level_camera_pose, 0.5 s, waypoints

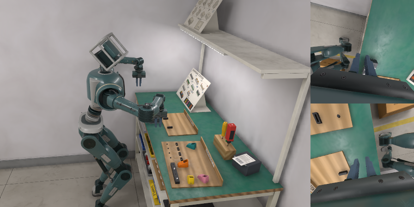R 65 915 1603, 0 100 1, -99 0 -17, 20. L -104 816 2120, 0 100 -1, 98 0 18, 16. Base. Camera 997, 2 42 91, 100 -5 0
R516729651500600501401500483020 L474704780500600499598500518016 B500500500

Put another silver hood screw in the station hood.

R526730603500600500401500486020 L474704780500600500598500518016
